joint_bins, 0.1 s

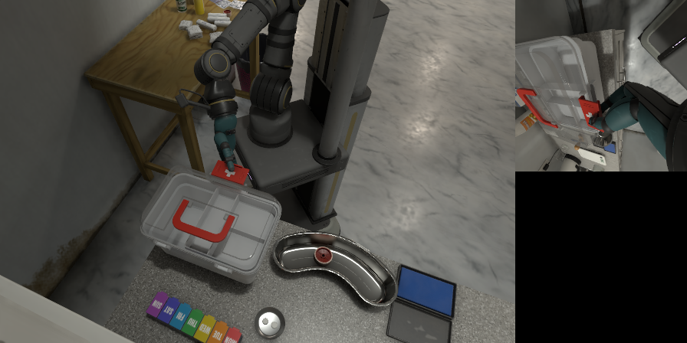R joints -42 -29 -8 130 44 51 111, 276 292 139, 12 99 -4, -4 -4 -100, 0, tips 13 28 104, 15 42 105, 6 37 55. Torso joints 426. Camera 381 700 699, -22 -55 -80, -92 38 -1

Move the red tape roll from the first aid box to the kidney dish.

128 127 128 130 129 127 127 0 128 128 128 128 128 128 128 128 128 128
